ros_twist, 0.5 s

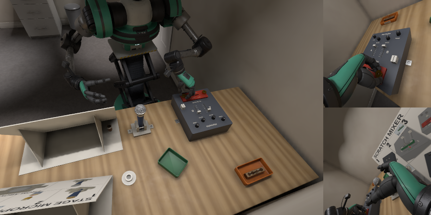R 393 -299 212, 45 88 16, 89 -46 0, 96, tips 15 -12 123, 21 106 124, 4 106 125, -13 107 122, -28 104 102. L 492 84 101, 1 -2 -100, -79 -61 0, 20, tips 15 -29 125, 24 -64 126, 7 -65 126, -10 -40 66, -22 -39 59. Base. Camera 978 -385 744, -54 37 -76, 48 87 8

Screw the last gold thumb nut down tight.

right_twist: {linear: {x: 0.000, y: 0.000, z: 0.000}, angular: {x: 0.00, y: 0.00, z: 0.00}}
right_gripper: {position: 0.096}
right_thumb: {thumb_x: 0.000, thumb_y: 0.000, thumb_z: 0.000}
right_index: {index_x: 0.000, index_y: 0.000, index_z: 0.000}
right_middle: {middle_x: 0.000, middle_y: 0.000, middle_z: 0.000}
right_ring: {ring_x: 0.000, ring_y: 0.000, ring_z: 0.000}
right_little: {little_x: 0.000, little_y: 0.000, little_z: 0.000}
left_twist: {linear: {x: 0.003, y: 0.001, z: 0.000}, angular: {x: 0.01, y: -0.01, z: -0.86}}
left_gripper: {position: 0.003}
left_thumb: {thumb_x: 0.002, thumb_y: -0.020, thumb_z: -0.008}
left_index: {index_x: -0.003, index_y: 0.017, index_z: -0.004}
left_middle: {middle_x: -0.001, middle_y: 0.006, middle_z: -0.005}
left_ring: {ring_x: 0.000, ring_y: 0.000, ring_z: -0.010}
left_little: {little_x: 0.002, little_y: 0.000, little_z: -0.005}
cmd_vel: {linear: {x: 0.000, y: 0.000}, angular: {z: 0.000}}
